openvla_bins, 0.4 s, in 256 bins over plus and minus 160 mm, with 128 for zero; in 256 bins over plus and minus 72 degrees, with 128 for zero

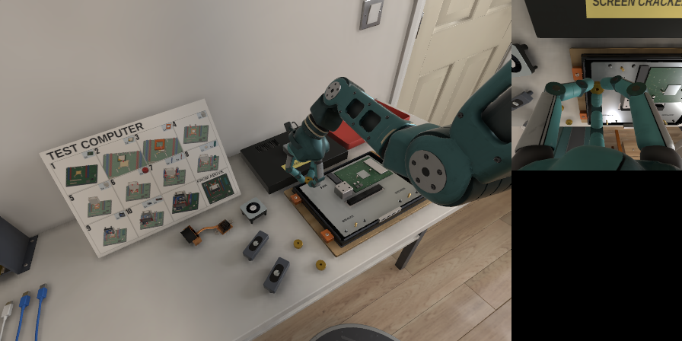R 142 22 671, 13 73 67, 99 -5 -14, 14, tips 0 -14 151, 13 8 151, -15 8 152. Base. Camera 559, -13 -73 -67

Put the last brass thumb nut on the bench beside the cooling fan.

83 167 103 128 128 128 0 128 128 128 128 128 128 128 128 128 128 128 128
